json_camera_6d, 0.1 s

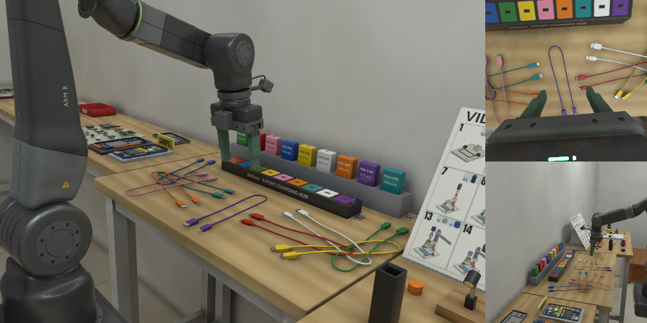R -6 -4 906, 7 93 35, 70 20 -69, 78. Base. Camera 385, 4 -95 -29
{"arm": {"position": [-0.006, -0.004, 0.906], "rotation": [0.713, -0.297, 0.635, 0.697, 0.205, -0.687], "gripper": 0.078}, "base": [0.000, 0.000, 0.000]}

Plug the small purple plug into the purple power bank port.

{"arm": {"position": [-0.014, 0.014, 0.896], "rotation": [0.682, -0.092, 0.725, 0.727, 0.183, -0.661], "gripper": 0.047}, "base": [0.000, 0.000, 0.000]}
